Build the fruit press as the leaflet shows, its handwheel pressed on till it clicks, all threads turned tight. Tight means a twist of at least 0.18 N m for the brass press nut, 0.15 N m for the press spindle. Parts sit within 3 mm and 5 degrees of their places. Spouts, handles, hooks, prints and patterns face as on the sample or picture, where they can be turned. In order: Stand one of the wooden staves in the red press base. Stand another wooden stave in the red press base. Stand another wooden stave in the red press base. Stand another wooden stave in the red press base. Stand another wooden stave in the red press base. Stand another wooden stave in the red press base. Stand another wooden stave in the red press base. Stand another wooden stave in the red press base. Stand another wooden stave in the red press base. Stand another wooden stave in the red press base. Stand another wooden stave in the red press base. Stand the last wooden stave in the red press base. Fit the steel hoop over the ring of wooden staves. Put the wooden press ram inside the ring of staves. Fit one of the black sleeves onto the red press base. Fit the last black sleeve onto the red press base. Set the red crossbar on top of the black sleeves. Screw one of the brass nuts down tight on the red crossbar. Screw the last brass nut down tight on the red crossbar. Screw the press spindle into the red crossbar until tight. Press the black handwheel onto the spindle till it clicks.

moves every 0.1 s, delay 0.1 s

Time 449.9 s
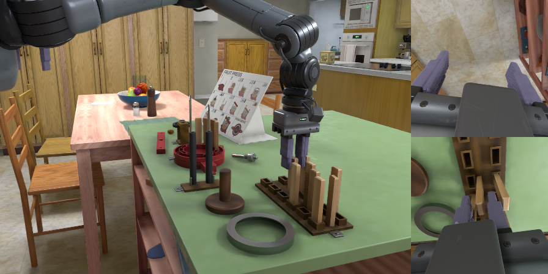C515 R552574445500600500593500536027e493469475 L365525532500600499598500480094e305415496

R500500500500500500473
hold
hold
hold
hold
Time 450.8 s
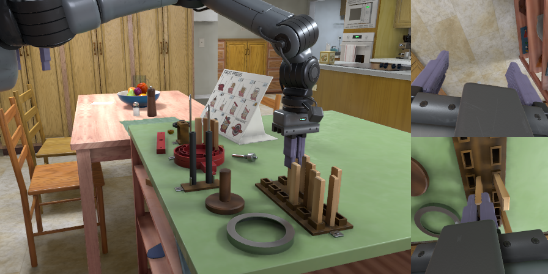C515 R551573445500600500593500536008e493469475 L364525532500600499598500480094e305415496

R497473506500495500500
R494463510500490500500
R491462514500486500500
R489467517500483501500
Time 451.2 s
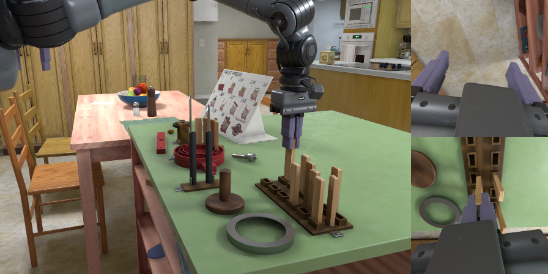C515 R550560448501600500589499546008e488463478 L365525532500600499598500480094e305415496

R488473519500482501500
R487478519500482500500e482487513
R487481520500482500500e482484510
R488484520500481500500e483487510
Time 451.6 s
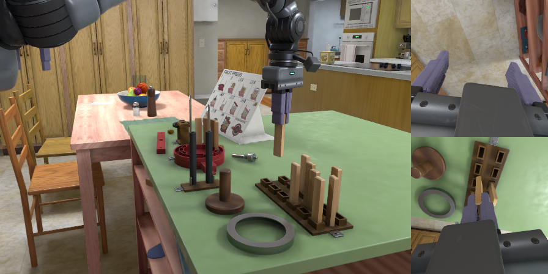C515 R544549456500600500573500568008e480457484 L365524532500600499598500480094e305415496

R488486519500481501500
R487487519500482501500e483490509
R487488519500482500500e482486506
R488488520500481500500e482489507
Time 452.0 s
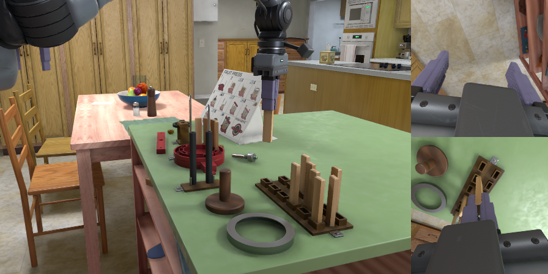C515 R539543465500600500551500586008e473452489 L365525532500600499598500480094e305415496

R488489520500481500500
R488490519500482500500e483493507
R488492519500482500500e483488503
R488492519500482501500
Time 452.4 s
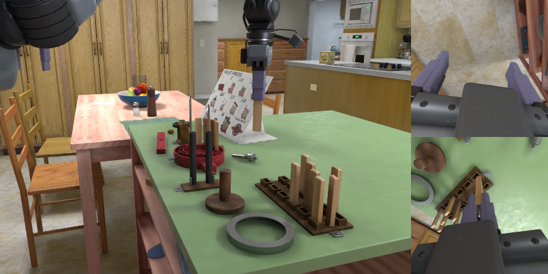C515 R534538474500600500525500597008e465448492 L364525532500600499598500480094e305415496

R487492520500482501500
R487492520500481500500
R487493519500481500500e484492503
R488494519500482500500e485489500
